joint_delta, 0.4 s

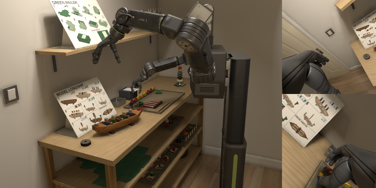R joints 37 77 -51 107 44 -53 55, 509 -413 993, 5 -1 -100, 97 -25 5, 34, tips 13 16 105, 20 62 105, 5 63 106, -9 34 56, -18 33 50. L joints -6 126 30 105 111 -66 33, 468 312 1357, 0 0 -100, -100 0 0, 81, tips 13 10 103, 18 -89 104, 3 -90 105, -11 -90 102, -24 -88 86. Torso joints 824. Base. Camera 100 1422 1574, 19 -93 -30, -98 -19 -4

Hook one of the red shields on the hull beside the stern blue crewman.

R502496500496501499497501t500500500m500500500r500500499l500500500 L495502501497501502499500 B485506472
